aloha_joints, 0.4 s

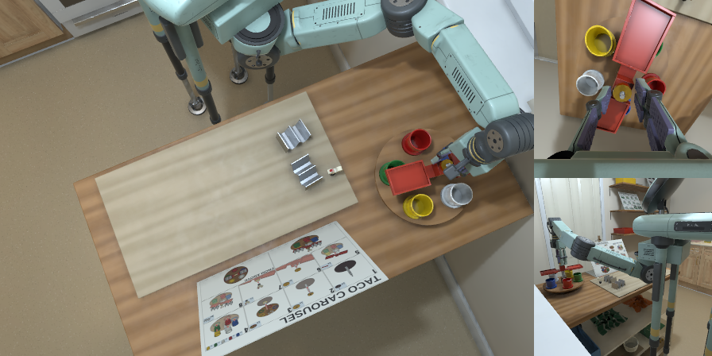R joints -56 115 80 73 68 106 70, 765 155 196, -1 -1 -100, -100 3 1, 38. Torso joints 618. Base. Camera 646 -304 1120, -13 11 -99, 62 78 0
[-0.985, 1.998, 1.398, 1.268, 1.187, 1.848, 1.220, 0.32, 0.618, 0.000, 0.000, 0.000]

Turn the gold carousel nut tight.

[-0.995, 2.067, 1.484, 1.271, 1.108, 1.786, 0.370, 0.32, 0.618, 0.000, 0.000, 0.000]
